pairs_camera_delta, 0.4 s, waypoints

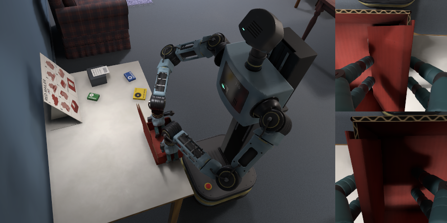R -57 99 1427, -4 63 78, 35 74 -58, 59, tips 19 -38 131, 19 38 131, -19 40 131, -19 -38 131. L 6 219 1311, -5 62 79, 36 75 -56, 47, tips 18 30 131, 19 -33 131, -19 -34 132, -19 31 131. Base. Camera 1839, 5 -62 -79

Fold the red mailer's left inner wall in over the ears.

R: position x=-1 y=+1 z=+5 rotation rx=+1.0 ry=-0.4 rz=+0.3 grip=-15 thumb thumb_x=+0 thumb_y=+0 thumb_z=+0 index index_x=+0 index_y=-8 index_z=+0 middle middle_x=+0 middle_y=-5 middle_z=+0 ring ring_x=+0 ring_y=-1 ring_z=+0 | L: position x=+2 y=+8 z=-3 rotation rx=-0.1 ry=+0.0 rz=+0.0 grip=-7 thumb thumb_x=+0 thumb_y=-7 thumb_z=+0 index index_x=+0 index_y=-1 index_z=+0 middle middle_x=+0 middle_y=+0 middle_z=-1 ring ring_x=+0 ring_y=-8 ring_z=+0
